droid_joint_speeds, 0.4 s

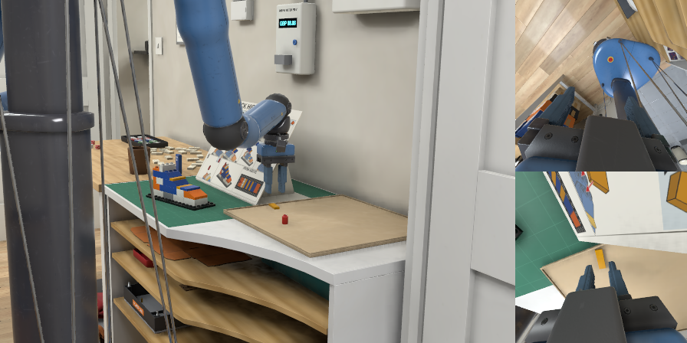R joints 2 17 84 0 -101 -41, 538 -230 63, 0 0 -100, 63 -78 -1, 28. L joints 10 -48 143 0 -100 -10, 134 225 100, -9 -1 -100, 0 -100 1, 94. Torso joints 697. Base. Camera -1097 -796 451, 92 35 -19, 36 -93 1

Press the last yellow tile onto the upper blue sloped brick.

[0.01, 0.00, -0.07, 0.00, 0.07, -0.01, 0.70, 0.00, 0.00, 0.00, 0.00, 0.00, 0.00, 0.00, 0.000, 0.000, 0.000, 0.000]
